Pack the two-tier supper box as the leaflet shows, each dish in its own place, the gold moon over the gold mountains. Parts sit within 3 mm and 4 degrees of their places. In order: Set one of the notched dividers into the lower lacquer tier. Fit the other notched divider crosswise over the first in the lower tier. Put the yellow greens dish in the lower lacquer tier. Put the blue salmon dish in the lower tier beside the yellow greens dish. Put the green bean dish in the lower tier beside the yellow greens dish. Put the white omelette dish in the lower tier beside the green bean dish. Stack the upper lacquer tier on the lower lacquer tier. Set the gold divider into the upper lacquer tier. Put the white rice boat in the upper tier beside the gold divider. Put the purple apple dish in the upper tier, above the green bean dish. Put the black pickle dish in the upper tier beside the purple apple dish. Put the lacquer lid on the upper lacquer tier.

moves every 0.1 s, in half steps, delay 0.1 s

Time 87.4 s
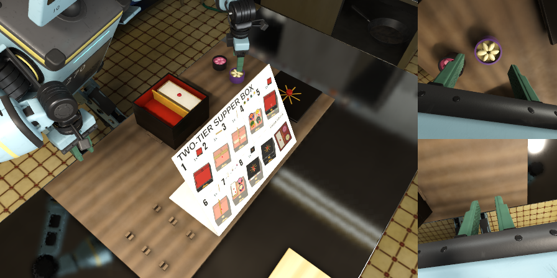C554 R416703386501600500437501423026e350662348 L527723500500600500509500400075e496667570

hold
L500502500
L500512500
L500524500
L500540498500500498500
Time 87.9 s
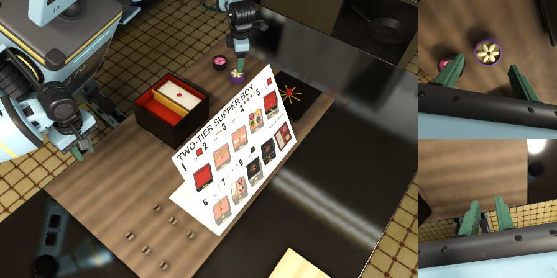C554 R416703386501600500437501423026e350662348 L527725500500600500510500400075e496667570

L502552498
L500550498e502512498
L500542500
L500526500
L500516500500498500500
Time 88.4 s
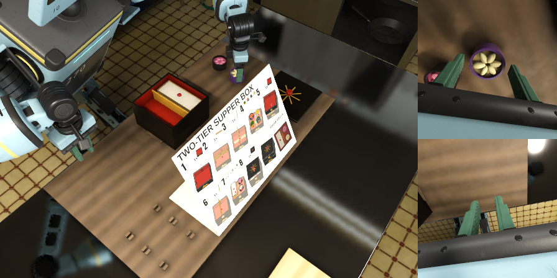C554 R416703386501600500437501423026e350662348 L527737500501600500510500400075e497671570

hold
hold
L500500500500500500460
L500500500500500500460
L500500500500500500460
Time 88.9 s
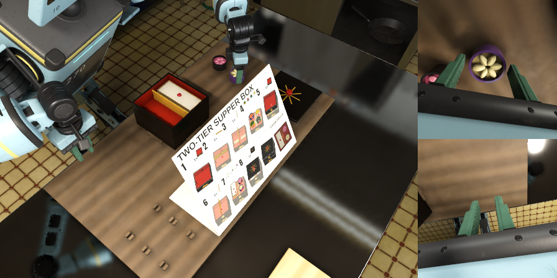C554 R416703386501600500437501423026e350662348 L527738500501600500511500401065e497672570

L500500500500500500460
L500498500500500500490
L500490500500500500490
L500476500500500500490
L496454498
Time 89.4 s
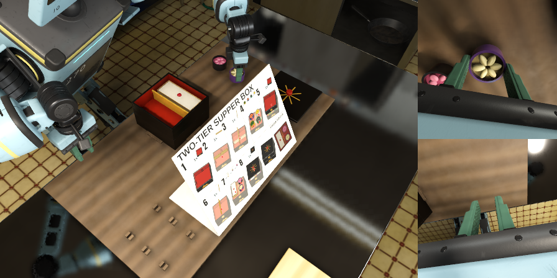C554 R416703386501600500437501423026e350662348 L527736500501600500511500401056e497672570

L491436493
L475426480
L458428469e501466484
L439436455e502464480
L424446446e505466468
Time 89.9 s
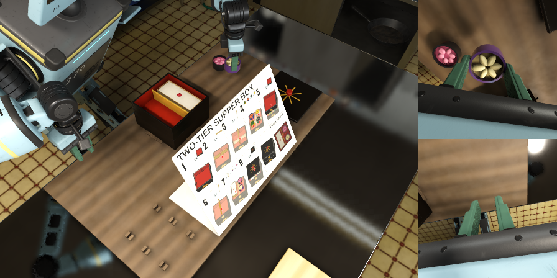C554 R416703386501600500437501423026e350661348 L520719495501600500511500401056e496665568

L418452443e505468462
L418452441
L418454441
L416456441
L415470439e501466438
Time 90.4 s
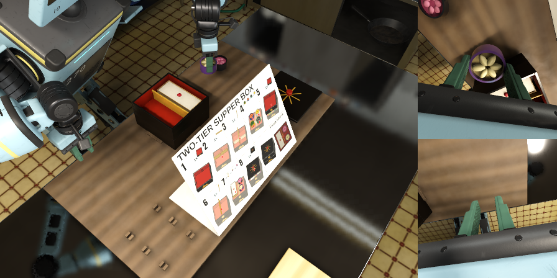C554 R416703386501600500437501423026e350662348 L498706479501600501510501401056e498656557

L415484439e499470434
L413498437e498478426
L411508437498500500500e496486421
L411514437e491484417
L411514437
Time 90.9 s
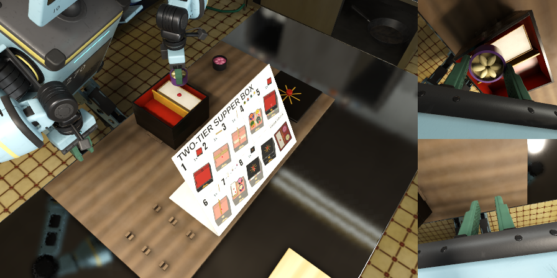C554 R416703386501600500437501423026e350662348 L473704462501600501510500401056e497649537

L416514441
L428512450
L447508464
L468504477
L487502489
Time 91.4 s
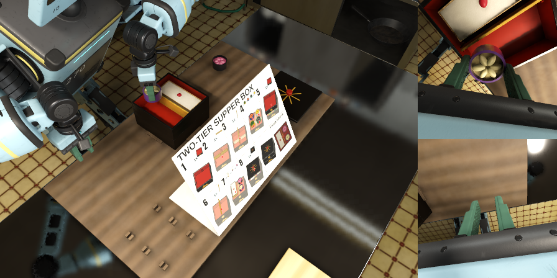C554 R416703386501600500437501423026e350662348 L454707448501600501510501401056e493647516

hold
L500500500
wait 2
L500508500500502500500e498496500
L500518502
L500532502
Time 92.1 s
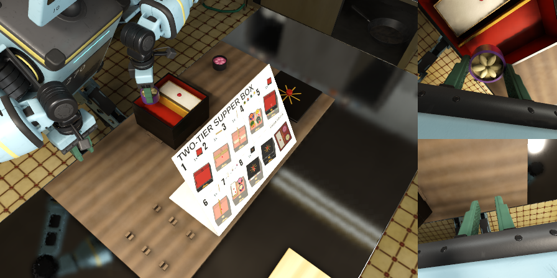C554 R416703386501600500437501423026e350662348 L453708448501600500510500400056e492647513

L500548502
L500554500
L500548500
L498532500
L500518500
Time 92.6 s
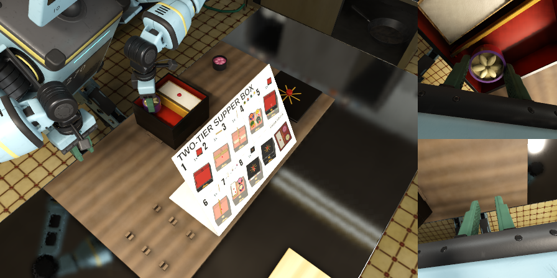C554 R416703386501600500437501423026e350662348 L453720448501600500510500400056e494653512

L500508500
L500504500
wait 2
L500500500
hold
L502500500
hold
L502502500
hold
L502504500
hold
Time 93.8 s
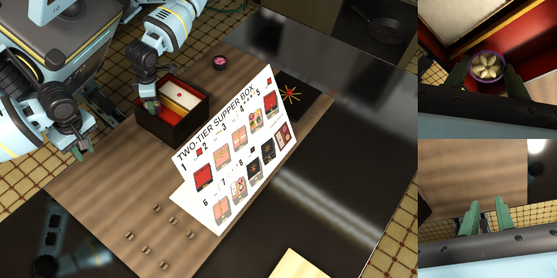C554 R416703386501600500437501423026e350662348 L453723448500600501510500400056e494655512

hold
L502504500500502500510
L502504500500502500505
hold
hold
L498496500
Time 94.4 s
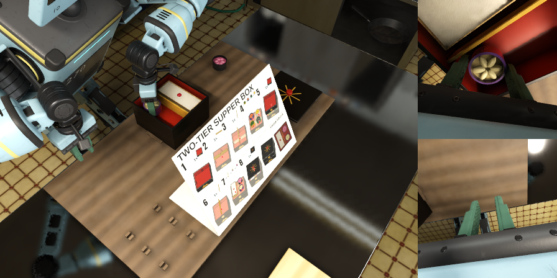C554 R416703386501600500437501423026e350662348 L454723448500600501509501400061e494655512

L500488500
L500470500
L502450500e493470509
L506440506e494464520
L515438519
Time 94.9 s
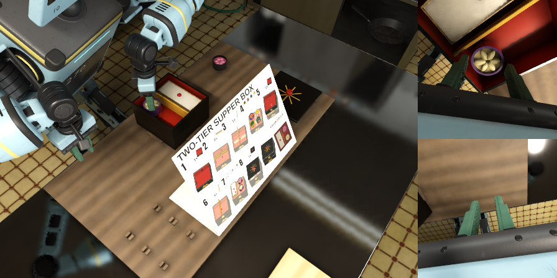C554 R416703386501600500437501423026e350662348 L454715448501600500509500400061e493651513

L529452536
L544474552
L555490565500498500513
L562500575e519512596
L564506577500500500500e512514599
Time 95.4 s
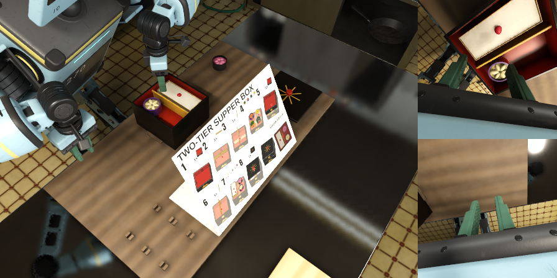C554 R416703386501600500437501423026e350662348 L465706461501600500509500400073e496648528

L564508577e506518599
L566510579
L566512577
L564520577
L562526575
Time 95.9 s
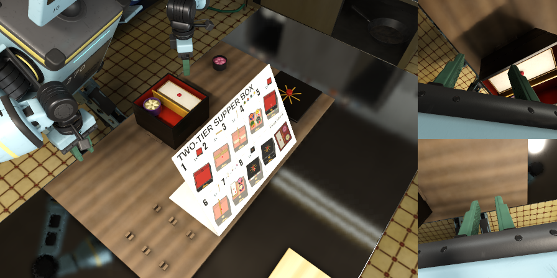C554 R416703386501600500437501423026e350662348 L483709483501600499509499400074e497655556

L560530575e480530581
L562530575e476530574
L562532573e475532568
L562534573e471526564
L559532571
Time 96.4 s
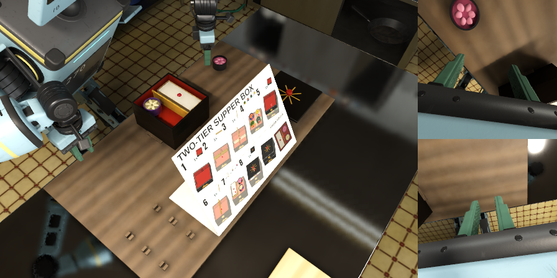C554 R416703386501600500437501423026e350662348 L500718503500600500509500400074e492664578

L551526562500500500500
L540522549
L528516532
L517508517
hold
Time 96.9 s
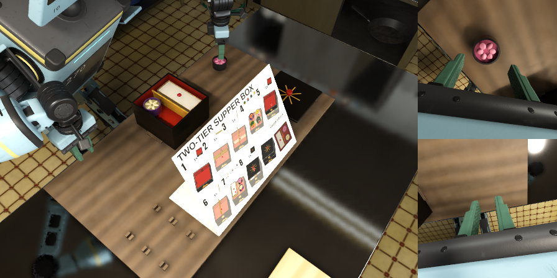C554 R416703386501600500437501423026e350662348 L511724517500600499509499400074e485670590

hold
hold
L500500500
L500502500
L500510500
L498522500
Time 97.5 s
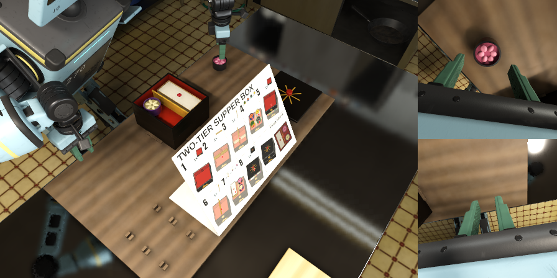C554 R416703386501600500437501423026e350662348 L512724517501600499509499400074e485670590

L498538500
L498548500502500500500
L498546500
L500538500
L500526500
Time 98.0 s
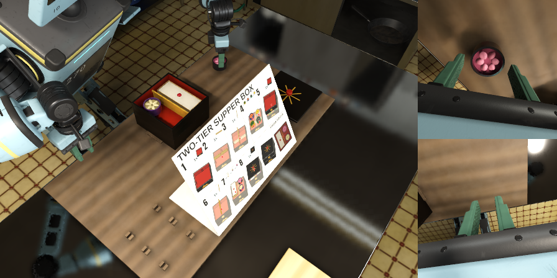C554 R416703386501600500437501423026e350662348 L511735517500600501510501400074e486673589

L500516500
hold
hold
L500500500500500500460
L500500500500500500460
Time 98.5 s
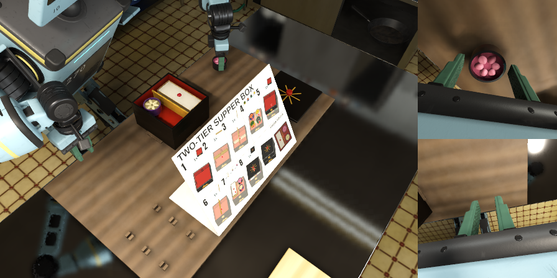C554 R416703386501600500437501423026e350662348 L511738517500600500510500400074e486674589

L500500500500500500460
L500500500500500500460
L500498500500500500490
L500492500500500500490
L500480500500500500490
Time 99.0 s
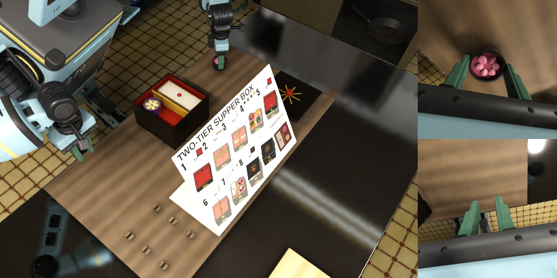C554 R416703386501600500437501423026e350662348 L511738517500600501510501400057e486674589

L498460498e500482502
L496440494e498474496
L492432477
L481432462
L473438442
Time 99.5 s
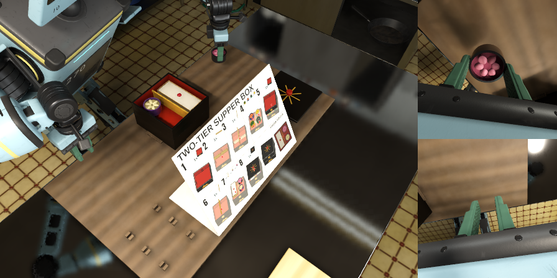C554 R416703386501600500437501423026e350662348 L510724514500600500509500400057e487670588

L466448427
L460454419e529462434
L458456416
L459456414
L459458414
